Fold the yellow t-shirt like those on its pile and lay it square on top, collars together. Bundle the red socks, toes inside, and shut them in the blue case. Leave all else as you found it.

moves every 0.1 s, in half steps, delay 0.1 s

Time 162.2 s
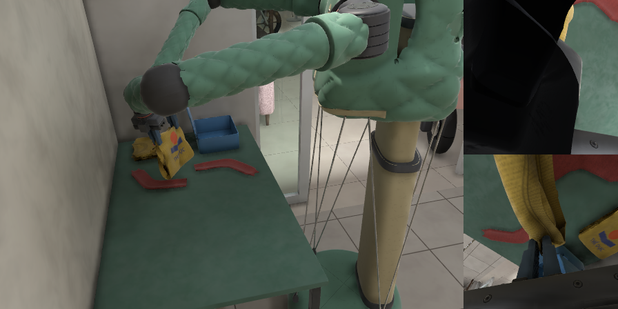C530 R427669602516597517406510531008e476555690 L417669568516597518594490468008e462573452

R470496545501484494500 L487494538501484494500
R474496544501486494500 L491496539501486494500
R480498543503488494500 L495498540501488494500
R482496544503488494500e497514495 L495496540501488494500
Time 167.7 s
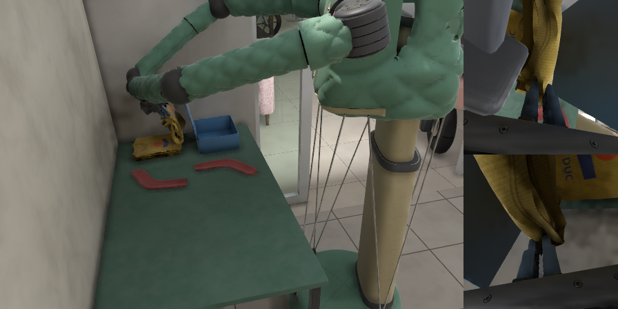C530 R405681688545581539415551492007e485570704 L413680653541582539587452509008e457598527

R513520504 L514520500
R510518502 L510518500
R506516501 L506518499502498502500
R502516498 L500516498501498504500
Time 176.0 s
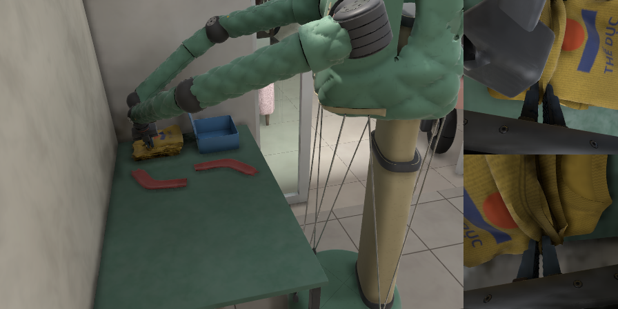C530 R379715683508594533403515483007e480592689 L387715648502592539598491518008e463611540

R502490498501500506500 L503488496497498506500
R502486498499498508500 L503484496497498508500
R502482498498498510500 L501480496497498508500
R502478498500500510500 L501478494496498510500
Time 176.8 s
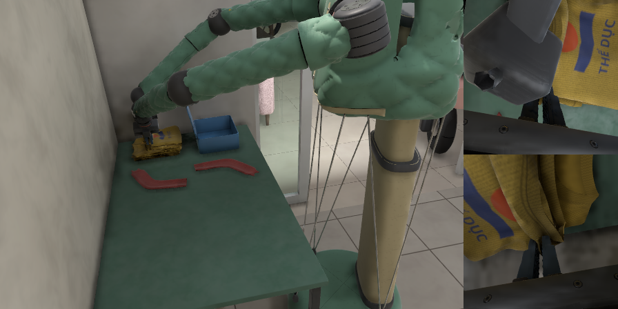C530 R379709683496595531402502481007e483584698 L386709648491594534598502520008e459601535

R500488498498500510500 L499486496494498509500
R500488500499500508500 L501488496494498509500
R498490498501498508500 L499488496496498511500
R496490497500498510500 L497488495496498511500
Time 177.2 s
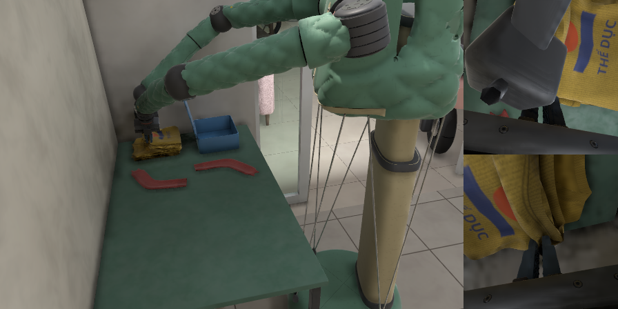C530 R379708683490595530402496480007e485582702 L386708648484594530597509521008e458597535

R497490495499498508500 L497490495496498511500
R496490497499498508500 L497490495496498511500
R496492499 L499490496497498508500
R500494500499500504500 L501492496497498506500
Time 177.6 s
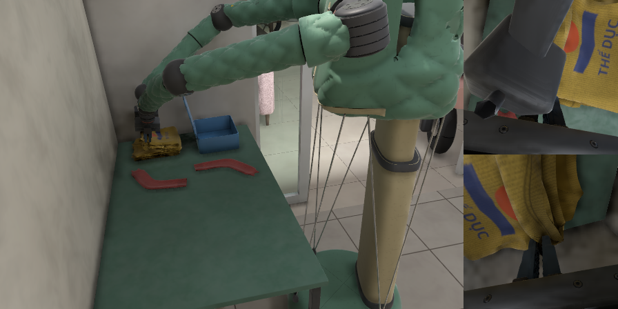C530 R377707683485595528403491479007e486582703 L384707647478594527596516522008e457594536

L503496496
hold
hold
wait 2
R500498498 L503496496500500502500
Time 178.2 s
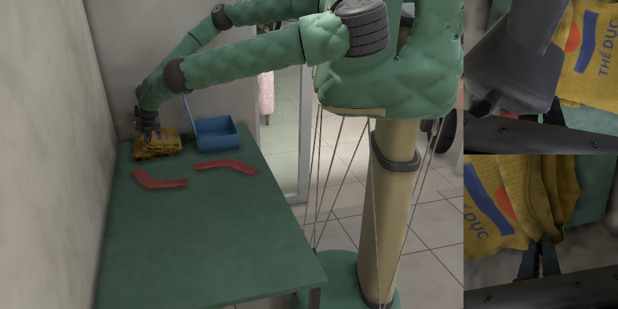C530 R377707683484595528403490479007e486582704 L384707647477594527596517522008e457593537

R498500498502500500500 L501498496499500504500
R498502498 L499502496497498508500
R496504497502502498500e481526460 L499504496494498509500
R496508497 L499506496494498509500
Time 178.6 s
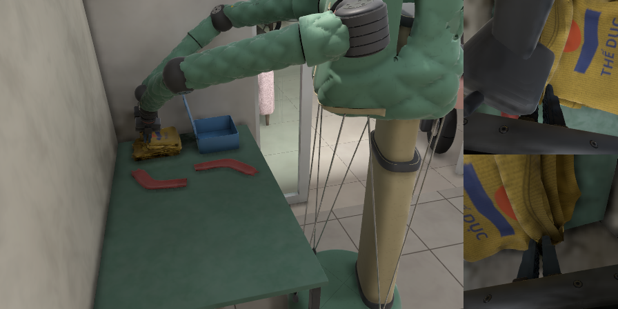C530 R377708683485595529403491479007e485582702 L384708647473593524595522522008e457593539

R495508495502500498500 L497506495496498510500
R498508498502500498500 L499506496497498508500
R501506496500500498500 L501506496497498506500
R502508498501500496500 L505506497
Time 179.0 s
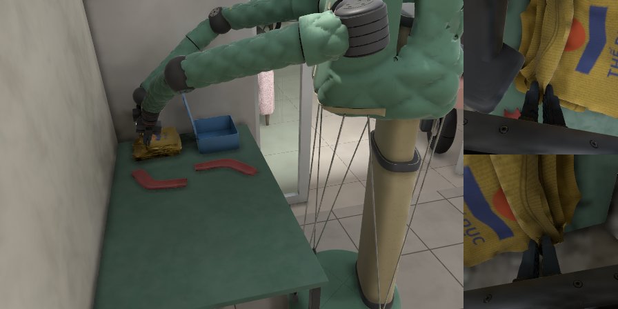C530 R375711682487595529402493479007e484585699 L382711647468592522594527523008e458593541

R504508499503502496500 L506506499497500504500
R504506499503502496500 L507508497
R504506499 L507508497498500502500e518532534
R506508499501500496500 L507508497498500500500
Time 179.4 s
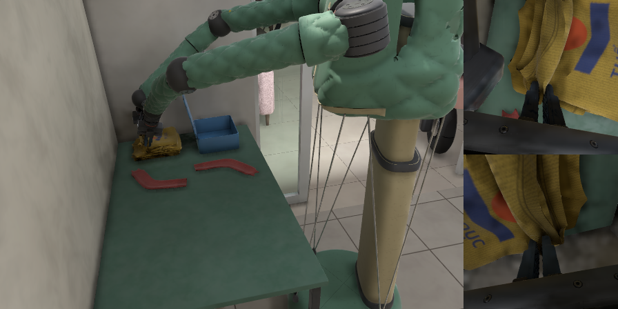C530 R376713682490595530402496480007e483587696 L383714647468592520593528522008e459595543

R508508499501500496500 L508506499
R508508499503500496500 L510506500498498500500
R506506501 L508504499
R504504501500502498500 L509502497498500500500
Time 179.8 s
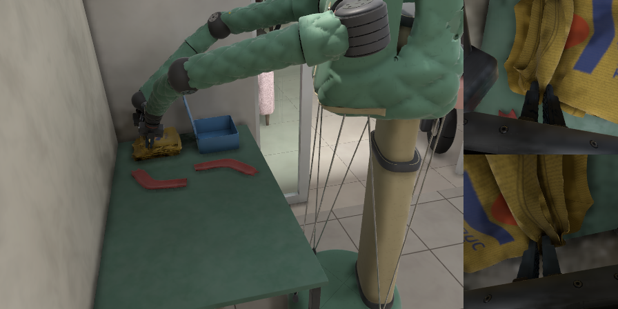C530 R377715682493595531402499480007e482589695 L384716647468593519593528522008e460596544

R504502501 L507500497
L506500499
hold
hold
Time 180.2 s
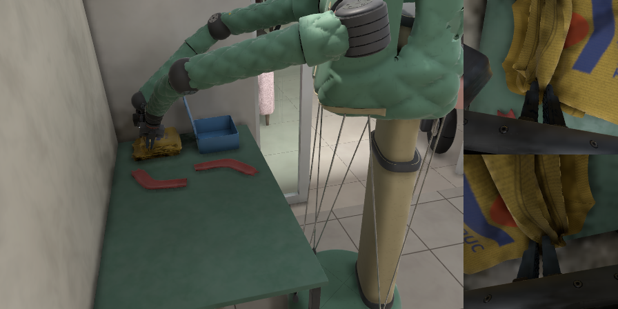C530 R377716682493595530402499481007e482590694 L385716647468593518594528522008e460596545

hold
R504500501500500498507 L505500497501500494510
R504500501501500496512 L503500496502502490511
R502500500 L501500496502502488500
R498500498502500498507 L500498498504502489504
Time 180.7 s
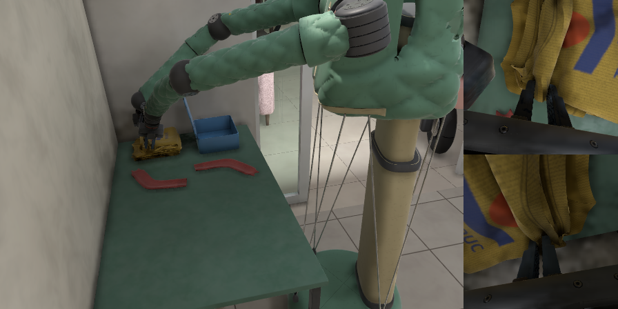C530 R377716683495595530402501481019e482591694 L384716647474595520595522521019e461599545

R497496495 L499496496504502490500
R499496496500500498504 L499496496504502490505
R498496498 L499496496504502490500
R498496498502500500504 L501496496504502490504
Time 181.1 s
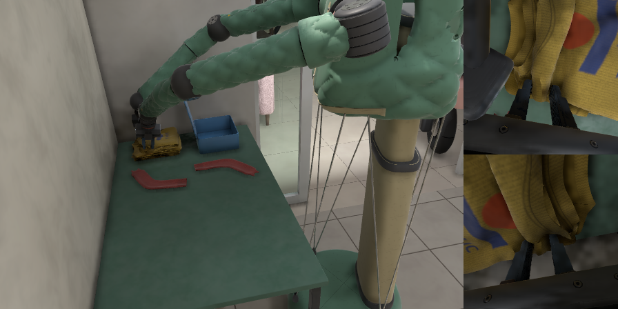C530 R376717682496595530402502481027e481592692 L383717647481596522597515521028e462603544

R496496497502500500500 L499494496504500490500
R496496497500500498505 L499496496504500490504
R498496498 L501496496504502489500
R498496498500500500504 L501494496504502490505
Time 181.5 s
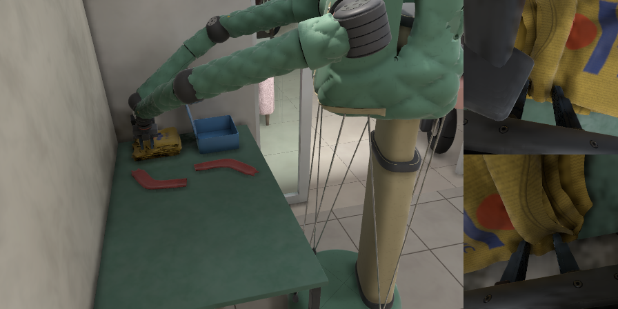C530 R374717682497595531402503481036e481592690 L382717647490596526598505520036e464607545

R497496495 L499494496502502490500
R497496495502500500505 L499494496504502490504
R499496496502500498500 L501494494503500492500
R499496496500500498504 L501492492503500496504
